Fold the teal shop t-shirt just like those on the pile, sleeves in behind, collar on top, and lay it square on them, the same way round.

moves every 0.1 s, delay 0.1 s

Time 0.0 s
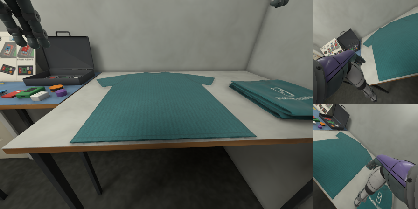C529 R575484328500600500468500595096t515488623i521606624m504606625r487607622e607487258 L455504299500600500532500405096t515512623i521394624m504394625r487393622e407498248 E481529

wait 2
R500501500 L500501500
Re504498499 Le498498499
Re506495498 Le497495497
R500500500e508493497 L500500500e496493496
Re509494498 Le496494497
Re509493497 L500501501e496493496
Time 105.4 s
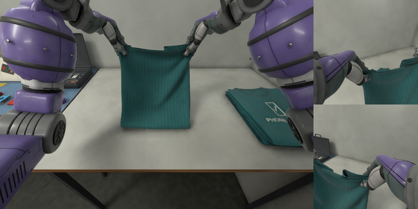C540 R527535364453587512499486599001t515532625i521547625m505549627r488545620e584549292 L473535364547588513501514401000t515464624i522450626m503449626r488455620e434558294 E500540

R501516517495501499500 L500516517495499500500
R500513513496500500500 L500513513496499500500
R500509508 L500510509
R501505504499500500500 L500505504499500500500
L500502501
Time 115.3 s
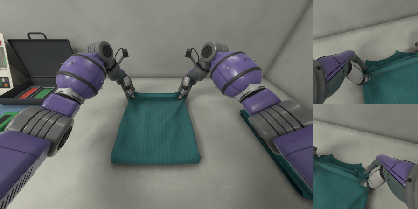C540 R528587367460583460499543590004t515536624i521554626m504555625r487554621e570556295 L474587367540583461501457410003t516463623i522446626m504444625r487446621e437559294 E500540

R499499503507499499500t500489500i500512499m500511500 L500498502507500501500t500511500i499489499m500490499r500490500
R499499503507500499500t500497500 L500499503507500502500t500503500i499496500r500494500
R500499503507500498500i501500500m500501500 L500500503507501502500i500499500r500496500
R500499503507499498500i500499500 L501499503507501501500
R500499503507499499500 L501499503507501501500
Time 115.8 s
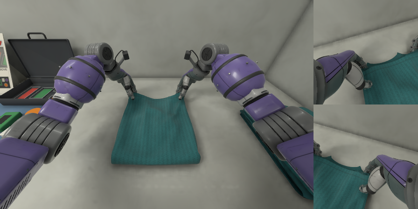C540 R528587369463588470500532595037t515521624i521573625m504572625r487573621e573558294 L474586369537588471501468405037t515479624i521427626m504428625r487428622e435563292 E500540

R499500504507499499500 L501500503507501501500
R499500504507499498500 L500500503507501502500
R499500503510500498500 L500500503509500502500
R500500503513500498500 L500500503513500502500
R500501502514500498500 L501501503515500502500
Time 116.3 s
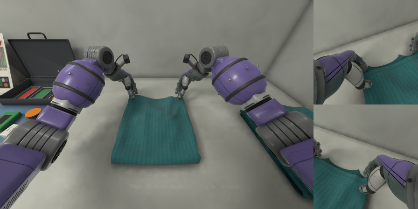C540 R528586371466593483499518598036t515521625i521572625m504572625r487573621e576561292 L474586371534593483501482402036t515479624i521427625m504427625r487427622e433567290 E500540

R499501503515500498500e514511489 L501502503515500503500
R498502503516500497500 L501502503515500503500
R499503503516500497500 L502503503515500502500
R498502504515500498500 L502502504515500502500
R499502506513500498500 L502502506514500502500
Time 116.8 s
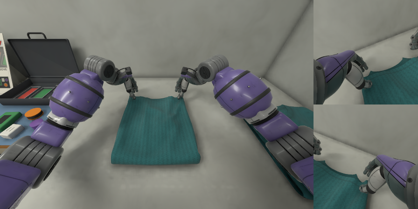C540 R527587374471595509499491600036t515521625i521572625m504572625r487573621e582567286 L475587373529595508501509400036t515479624i521427625m504427625r487427622e429575284 E500540

R499502509509500499500 L501501509509500502500
R499502512505500499500 L500502512505500501500
R498502516502500499500 L500501516503500501500
R498501518502501499500 L500502518502500501500e506491508
R499501517502501499500 L500501518502499501500
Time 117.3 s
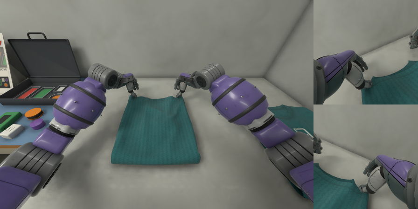C540 R527588379473594522499477597036t515521625i521572625m504572625r487573621e581570285 L475588378527594522500523403036t515479624i521427625m504427625r487427622e429577283 E500540

R500500516503500499500 L500500516503499501500
R501501513503500499500 L500501513
R502500510 L500500509502500501500
R503497505500501499500 L500497505500500501500
R503493502498500499500 L499494501498500501500
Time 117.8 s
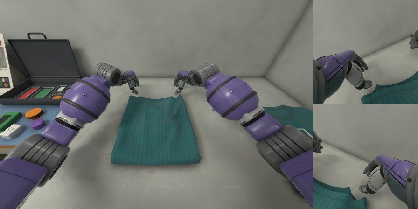C540 R527589387475593526499473596036t515521625i521572625m504572625r487573621e577568288 L475588387525593526501527404036t515479624i521427625m504427625r487427622e432574286 E500540

R504489501496500500500 L498489500497500500500
R505484501496500500500 L496484499496500500500
R505479499496500500500 L495479499495500500500
R505478497496500500500 L494477498496500500500
R505480497496500500500 L495479498497500500500
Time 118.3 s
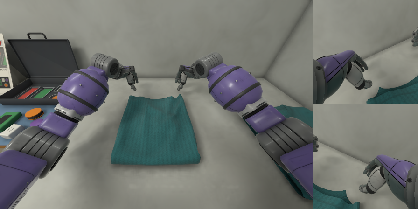C540 R529582388475595521499479598036t515521625i521572625m504572625r487573621e576563291 L473582387524595521500521402036t515479624i521427625m504427625r487427622e433569289 E500540

R503485498 L496485498497500500500
R502492499 L498492499
R501497499
L500500500
R500500500
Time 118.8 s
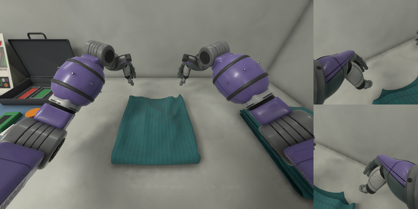C540 R530575387475595517499482598036t515521625i521572625m504572625r487573621e577560292 L472575386524595517500517402036t515479624i521427625m504427625r487427622e432565291 E500540

hold
Lt500506501i500491500m500496501r500499500
Lt498525500i500476498m500481500r500489500
Lt499540494i500459491m500461494r500472498
Lt500547483i500455483m500456487r500453489
Lm500464485r500457484
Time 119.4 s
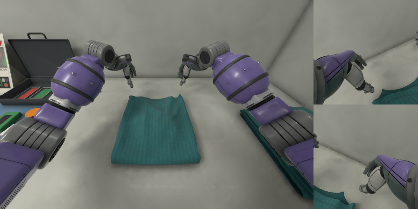C540 R530575387475595517499482598036t515521625i521572625m504572625r487573621e577560292 L472575386524595517500517402081t514502625i521403623m504408625r487415622e432565291 E500540

Lt500518487i500483489r501473487
Lt501507493m500490493
Lr500495496
Rt500498500i500503500m500503500r500502500
R503499498t500492500i500509500m500508500r500508500 L501500498500498500500m500499500
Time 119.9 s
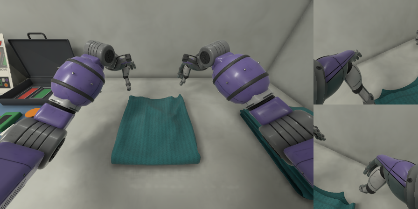C540 R530575387475595517499482598036t515521625i521572625m504572625r487573621e577560292 L472575386524595517500518402096t515536606i521370607m504370608r488371606e432565291 E500540

R507498496t500489500i500512500m500511500r500511500 L503500495499496501500
R511497494 L506500492498495501500
R514496492500501499500t500495500 L507500491498494501500
R517495490i500501500 L508500489498492502500
R519495488501500499500e521499490 L509500486497490502500
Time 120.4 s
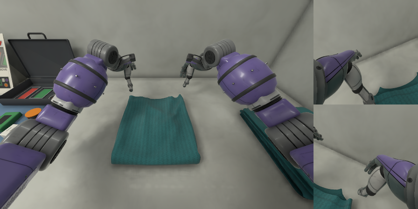C540 R534575385476595517499482598058t515511625i521584625m504583625r487584621e580560290 L473575384523596517506516401096t515536606i521370607m504369608r487370604e433566291 E500540

R523494486501500499500 L512500483496488502500
R525493484501500499500 L512500482496487502500
R527492483501500499500 L513500481496487503500
R527493482501500499500 L514501480495486503500
R527493480501500499500 L514501480494485503500e516496505
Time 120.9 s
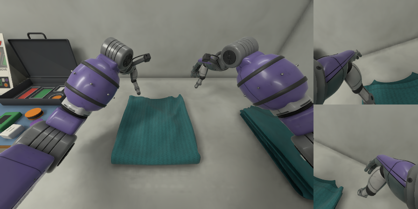C540 R546571377478596520499480598060t515509625i521584625m504584625r487584621e592560284 L479575374515598515527511404096t515536606i521370607m504369608r487369604e438568291 E500540

R526493480501500499500 L513500480495484503500e513492506
R524493480501501498500 L513500480495484503500e511489507
R522494479501501498500 L513501480495484503500e512488507
R519495479501500499500 L513501481495485503500e515488507
R517495478501500499500 L514500482495486503500e508478509
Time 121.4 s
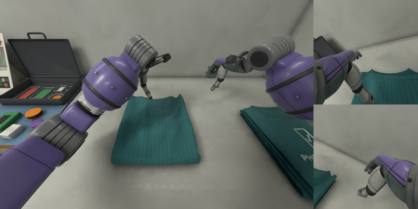C540 R560567367481596523500477597060t515509625i521584625m504584625r487584621e604560274 L486576364507599510553505415096t515536606i521370607m504369608r487369604e445564294 E500540

R514496478501500499500 L514501482494486502500e495454514
R512496477501500499500 L510501482494484503500e493441514
R509497476501500499500 L506501482495483502500e500444511
R508498476501500499500 L508501483496484501500e507457506
R507499476501500500500 L509502482497485500500e512467504
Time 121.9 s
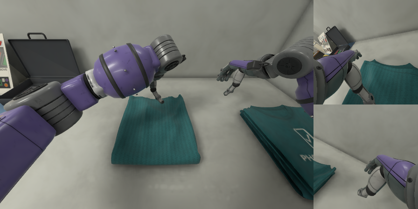C540 R567565355483595525499474597060t515509625i521584625m504584625r487584621e614558262 L491577354500600503574501433096t515536606i521370607m504370608r487369604e445544299 E500540

R507497477 L510503481498486500500e511473501
R507498476501500500500 L510504480499486500500e514477501
R506498476501500500500 L510505481500486500500e514481500
R506498476501500500500 L509507481500485500500e515486500
R506498476501500500500 L509507481500485500500e514488499
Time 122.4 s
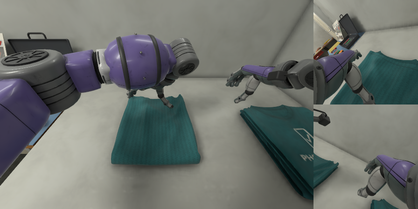C540 R570564343483595528500472596060t515509625i521584625m504584625r487584621e621553249 L496579344500600501589501455096t515536606i521370607m504370608r487369604e451530300 E500540

R505499476501500500500 L508508483499485500500e515492499
R505498476 L507508485499486500500e513496499
R505499477501500500500 L506509488499486500500e513498499
R504499477 L505510490500486500500e511500499
R503499476501499501500 L503511494500489500500e508501499
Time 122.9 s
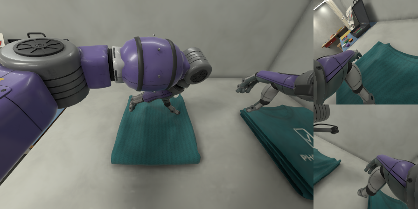C540 R573563331483594529500470595060t515509625i521584625m504584625r487584621e628538234 L500583336500600500597501478096t515536606i521370607m504370608r487369604e458526300 E500540

R502499476501499501500 L501511496500493500500e507501500
R502499477 L501512498500496500500e503501499
R501499479501500500500 L501513498e501501499
R501499481 L500513499e502501500
R501500484501500500500 L500511499e500500499
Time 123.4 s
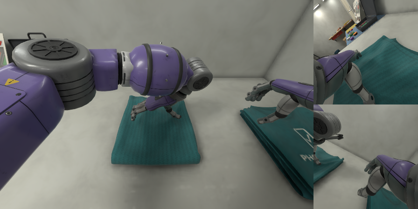C540 R574563318483593532499468595060t515509625i521584625m504584625r487584621e626514219 L501589333500600501600500493096t515536606i521370607m504370608r487369604e462527300 E500540

R500500486 L500510500e501503500
R500500488 L500509500e501503500
R500501492 L500508500
R501499495 L500505500
R501500497
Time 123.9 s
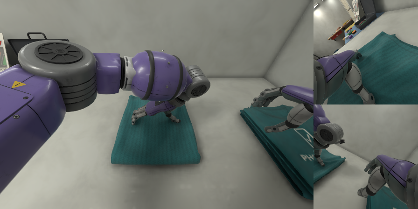C540 R575562311483593533499466594060t515509625i521584625m504584625r487584621e623509211 L501594333500600500600500492096t515536606i521370607m504370608r487369604e463528300 E500540

hold
hold
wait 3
L500501500
L500503500
L500504500
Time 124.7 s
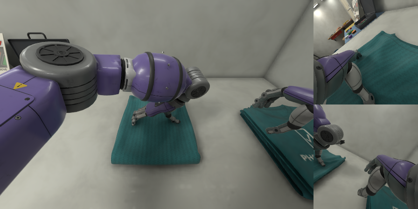C540 R575562311483593533499467594060t515509625i521584625m504584625r487584621e623508210 L501595333500600500600501492096t515536606i521370607m504370608r487369604e463528300 E500540

L500504500
L500503500
L500502500
L500502500
L500502500
